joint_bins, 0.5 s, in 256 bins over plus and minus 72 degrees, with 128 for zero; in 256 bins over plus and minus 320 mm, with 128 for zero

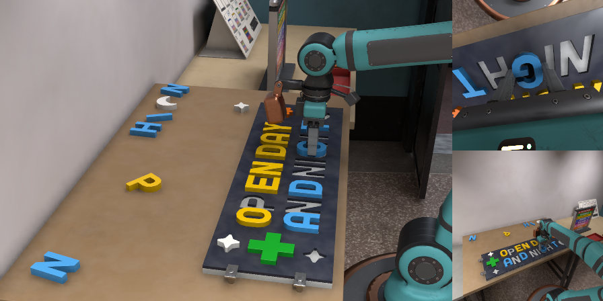R joints 13 -29 131 0 78 -8, 350 -66 39, 0 0 -100, 9 100 0, 51. Base. Camera 419 1253 718, 9 -88 -47, -99 -10 0

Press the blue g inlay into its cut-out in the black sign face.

129 128 128 128 128 127 95 128 128 128
